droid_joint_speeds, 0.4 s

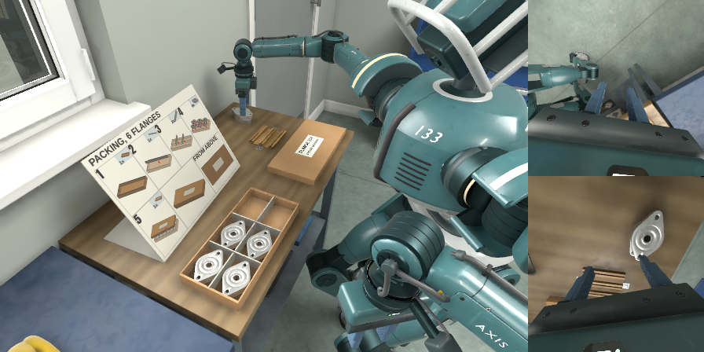R joints 63 92 -67 79 93 -86 4, 349 -623 93, 1 1 -100, -30 -95 -2, 80. L joints 90 79 -73 133 102 -102 -34, 310 298 180, 0 0 -100, 100 0 0, 36. Torso joints 255. Base. Camera 515 497 679, -16 -76 -63, -98 21 0

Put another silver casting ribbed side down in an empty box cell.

[-0.03, -0.29, 0.07, -0.89, -0.08, -0.01, -0.74, 0.27, 0.00, 0.00, 0.00, 0.00, 0.00, 0.00, 0.00, 0.67, 0.000, 0.000, 0.000, 0.000]
